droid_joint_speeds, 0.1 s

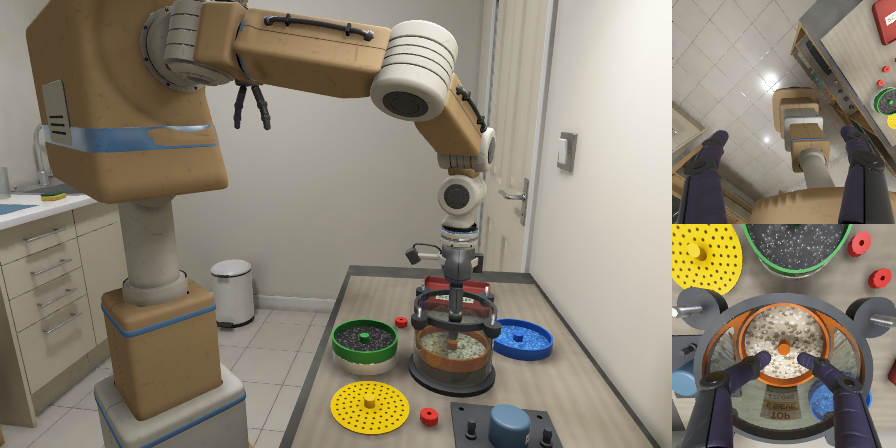R joints 75 63 -106 79 -59 -1 73, 341 -502 104, -1 0 -100, 83 56 -1, 30, tips 0 -23 146, 0 23 147. L joints 127 13 -95 105 -84 36 -88, 327 117 444, 0 0 -100, 0 -100 0, 126, tips 0 75 146, 0 -74 147. Torso joints 670. Base. Camera -256 -869 467, 64 72 -25, 75 -67 -2

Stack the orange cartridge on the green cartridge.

[-0.24, -0.16, -0.01, -0.26, 0.23, 0.03, -0.07, 0.76, 0.000, 0.000, 0.000, 0.000, 0.000, 0.000, 0.00, 0.00, 0.00, 0.00, 0.00, 0.00, 0.00, 0.00, 0.000, 0.000, 0.000, 0.000, 0.000, 0.000, 0.000, 0.000, 0.000, 0.00]
